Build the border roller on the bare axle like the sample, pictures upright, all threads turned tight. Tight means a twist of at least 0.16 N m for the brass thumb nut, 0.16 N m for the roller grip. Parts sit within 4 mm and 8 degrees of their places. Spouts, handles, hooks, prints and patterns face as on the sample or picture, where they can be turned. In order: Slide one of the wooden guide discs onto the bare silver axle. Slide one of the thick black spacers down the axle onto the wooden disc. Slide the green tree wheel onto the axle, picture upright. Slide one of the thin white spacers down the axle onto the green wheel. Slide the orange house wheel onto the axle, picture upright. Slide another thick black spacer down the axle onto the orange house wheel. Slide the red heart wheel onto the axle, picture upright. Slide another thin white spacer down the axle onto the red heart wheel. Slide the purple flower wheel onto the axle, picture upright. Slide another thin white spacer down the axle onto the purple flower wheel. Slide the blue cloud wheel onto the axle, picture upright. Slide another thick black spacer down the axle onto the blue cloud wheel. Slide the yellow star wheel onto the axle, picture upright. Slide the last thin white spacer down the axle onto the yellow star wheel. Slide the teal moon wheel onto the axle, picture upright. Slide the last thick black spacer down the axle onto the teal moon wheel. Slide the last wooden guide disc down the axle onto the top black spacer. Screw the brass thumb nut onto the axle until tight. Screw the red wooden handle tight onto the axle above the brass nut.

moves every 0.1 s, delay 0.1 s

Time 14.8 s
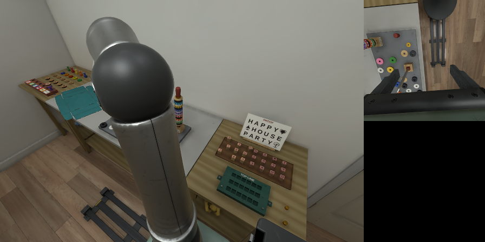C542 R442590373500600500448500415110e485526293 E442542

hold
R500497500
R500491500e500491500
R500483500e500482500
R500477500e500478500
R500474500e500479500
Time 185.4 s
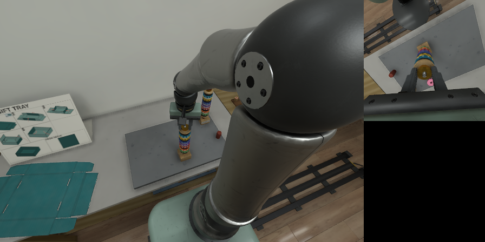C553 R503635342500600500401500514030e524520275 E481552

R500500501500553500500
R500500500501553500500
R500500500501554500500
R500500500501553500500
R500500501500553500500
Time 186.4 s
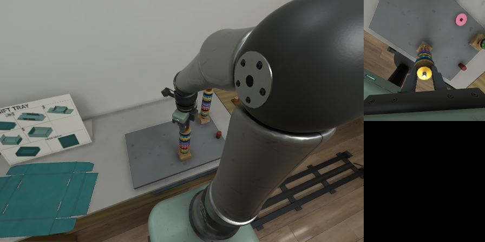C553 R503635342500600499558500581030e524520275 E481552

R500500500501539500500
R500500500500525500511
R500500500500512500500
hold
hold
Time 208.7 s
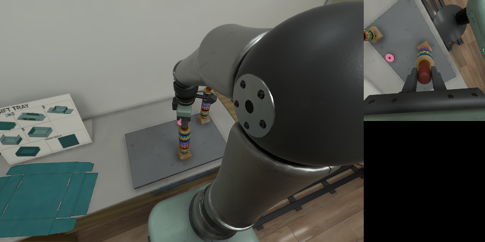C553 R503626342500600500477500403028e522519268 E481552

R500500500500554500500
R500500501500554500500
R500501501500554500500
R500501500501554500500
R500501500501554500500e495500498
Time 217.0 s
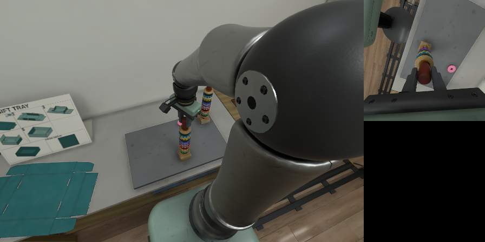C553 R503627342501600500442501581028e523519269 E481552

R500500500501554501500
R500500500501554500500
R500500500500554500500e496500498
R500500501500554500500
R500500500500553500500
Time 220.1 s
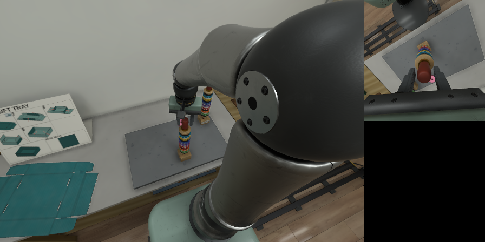C553 R503627342500600500400500497039e523519269 E481552

R500500500500446500500
R500500500500446500500
R500500500500446500500
R500500500500447500500
R500500500500446500500
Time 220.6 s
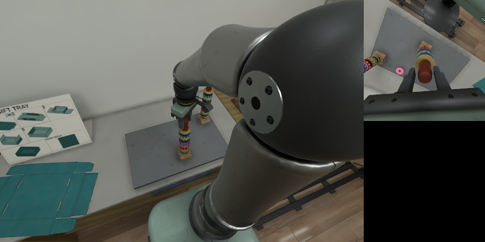C553 R503627342500600500461500408039e524519269 E481552

R500500500500446500500
R500500500500446500500
R500500500500446500500
R500500500500446500500
R500500500500446500500
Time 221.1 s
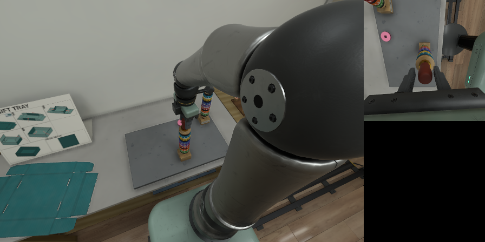C553 R503627342500600500551500414039e524519269 E481552

R500500500500447500500
R500500500500449500500
R500500500500460500500
R500500500500474500500
R500500500500488500500
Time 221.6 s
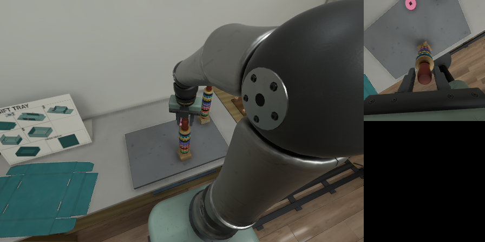C553 R503627342500600499600500491039e524519270 E481552

hold
hold
R500500500500500500477
hold
hold
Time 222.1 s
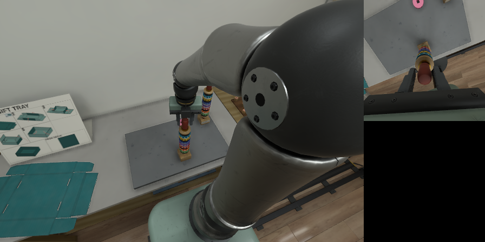C553 R503627342500600499600500502028e524519270 E481552

hold
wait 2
R500500500500518500500
R500500500500537500500
R500500500500547500500
R500500500501552500500
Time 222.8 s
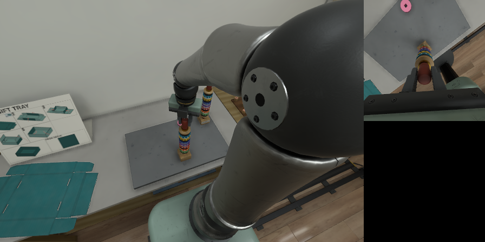C553 R503627342500600499594500466028e524519270 E481552

R499500500501554500500
R499500500500554500500
R500500501500554501500
R500500501500554501500
R500500500501554500500
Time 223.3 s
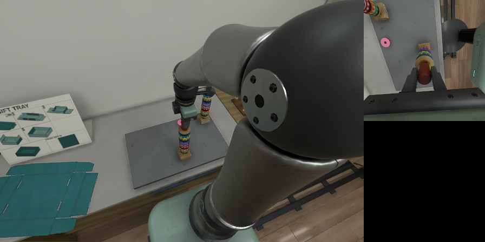C553 R503627342500600500518500402028e524519269 E481552

R499500500501554500500
R500500500501554500500
R500500501500553500500
R500500501500554500500
R500500501500554500500
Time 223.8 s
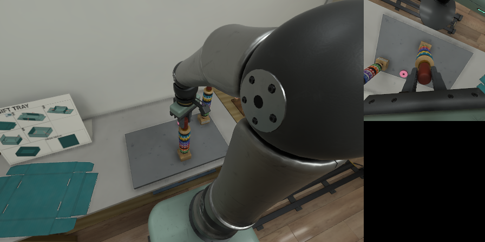C553 R503627342500600500425500434028e524519269 E481552

R500500500500554500500
R500500500500554500500
R500500500501554500500
R500500500501554500500
R500500500500554500500
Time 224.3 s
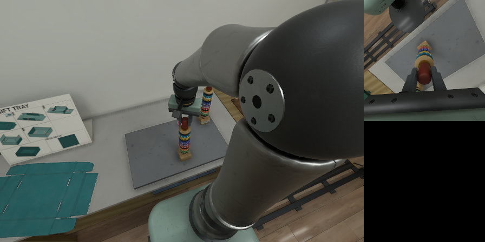C553 R503627342501600500409501541028e524519269 E481552

R500500500500554500500
R500500500500554500500
R500500500500554501500
R500500500500554501500
R500500500500554500500
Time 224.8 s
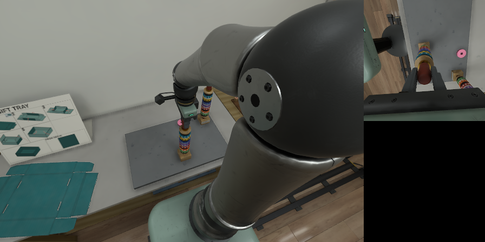C553 R503627342500600499480501598028e523519269 E481552

R500500500500554500500
R500500500500554500500
R500500500500554500500
R500500500500552500500
R500500500500539500500
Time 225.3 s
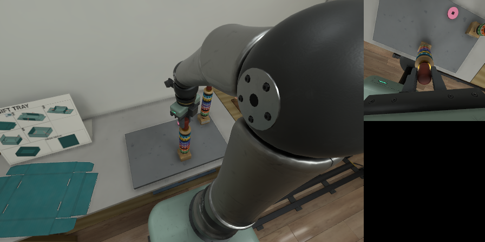C553 R503628342500600499574501567028e523519270 E481552

R500500500500525500511
R500500500500513500500
hold
hold
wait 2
R500500500500483500500
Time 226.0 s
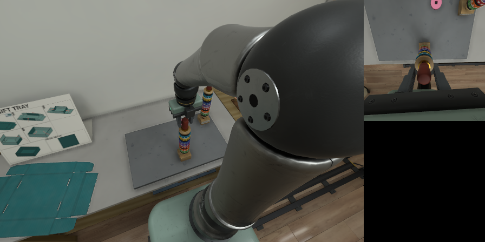C553 R503628342500600499592501540039e523519269 E481552

R500500500500466500500
R500500500500457500500
R499500500500453500500
R500500500500451500500
R500500500500451500500
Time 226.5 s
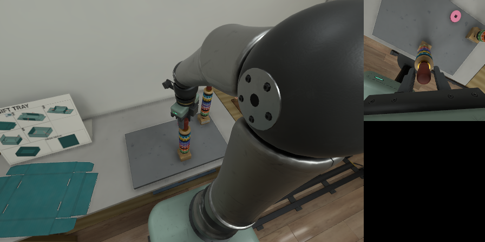C553 R503628342500600499543501590039e523519270 E481552

R500500500500451500500
R500500500500451500500
R500500500500450500500
R500500500500450500500
R500500500500451500500
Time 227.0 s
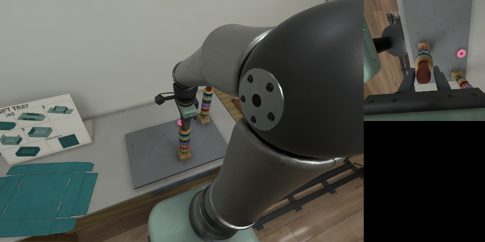C553 R503628342501600500460500592039e524519269 E481552

R500500500500451500500
R500500500500451500500
R500500500500451500500
R500500500500451500500
R500500500500453500500
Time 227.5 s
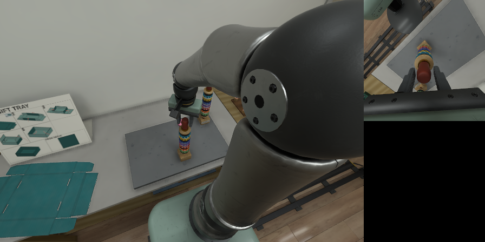C553 R503628342500600500401500511039e524519269 E481552

R500500500500464500500
R500500500500477500500
R500500500500489500500
hold
hold
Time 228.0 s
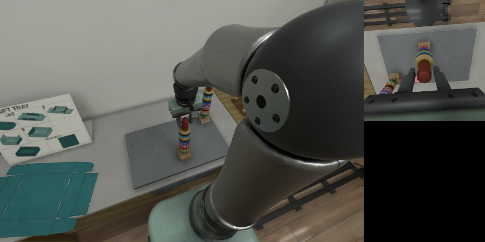C553 R503628342500600501407500464039e524519269 E481552

R500500500500500500477
hold
hold
hold
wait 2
R500500500500516500500
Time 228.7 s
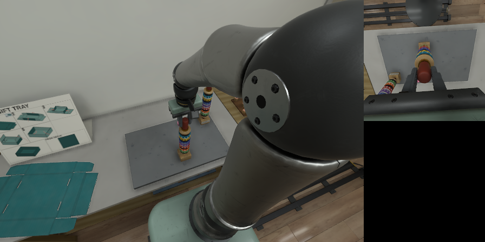C553 R503628342500600501407500463028e524519269 E481552

R500500500500532500500
R500500500500540500500
R500500500500545500500
R500500500500547500500
R500500500500547500500
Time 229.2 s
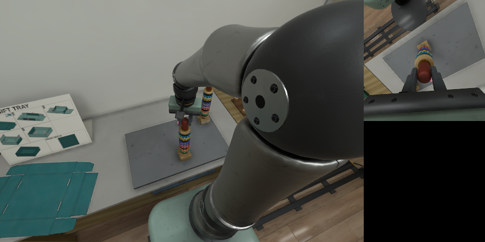C553 R503628342500600501402500521028e524519269 E481552

R500500500500547500500
R500500500500546500500
R500500500500546501500
R499500500500547501500
R499500500500547500500
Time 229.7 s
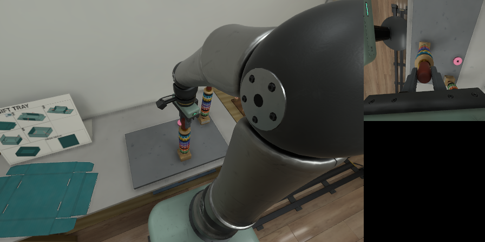C553 R503628342500600500463500593028e524519270 E481552

R500500501500547500500
R500500501500548500500
R500500500500546500500
R499500500501535500500
R500500500501523500500
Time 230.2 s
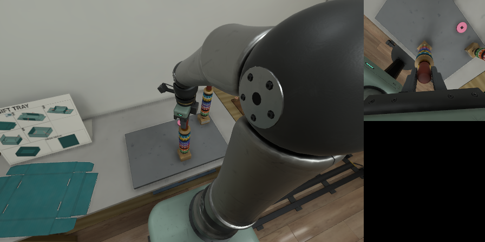C553 R503628342500600499541501591029e524519270 E481552

R501500500500512500500
hold
hold
R500500501500501500514
hold
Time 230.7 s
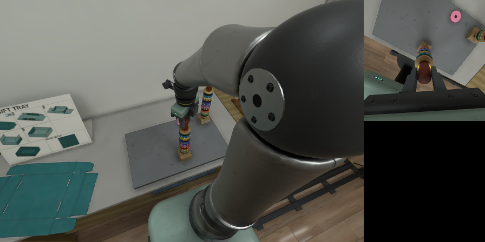C553 R503628342500600500559500581028e524519269 E481552

hold
hold
hold
hold
R500500500500500500518
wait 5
